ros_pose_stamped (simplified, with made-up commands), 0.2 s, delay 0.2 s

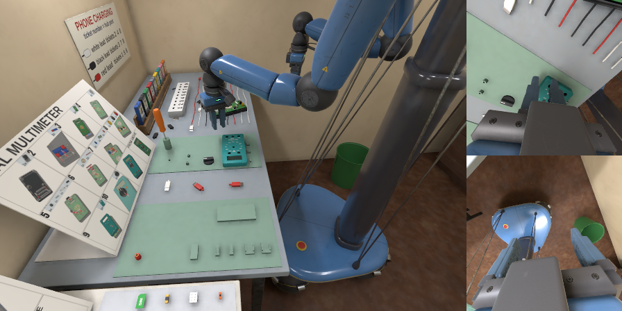R 266 -250 99, 0 0 -100, 0 -100 0, 94. L 471 125 64, 0 -1 -100, -69 -72 1, 21. Base. Camera 153 751 509, 30 -70 -65, -93 -36 -4
right_pose: {position: {x: 0.2655, y: -0.2499, z: 0.0988}, orientation: {x: 1.000, y: -0.001, z: 0.000, w: 0.002}}
right_gripper: {position: 0.0937}
left_pose: {position: {x: 0.4713, y: 0.1255, z: 0.0638}, orientation: {x: 0.927, y: -0.374, z: 0.000, w: 0.004}}
left_gripper: {position: 0.0213}
base: {forward: 0.0000, left: 0.0000, turn_left: 0.000}

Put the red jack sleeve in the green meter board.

right_pose: {position: {x: 0.2654, y: -0.2500, z: 0.0987}, orientation: {x: 1.000, y: -0.001, z: 0.000, w: 0.002}}
left_pose: {position: {x: 0.4696, y: 0.2455, z: 0.0637}, orientation: {x: 0.927, y: -0.374, z: -0.001, w: 0.000}}
base: {forward: 0.0000, left: -0.0001, turn_left: 0.000}
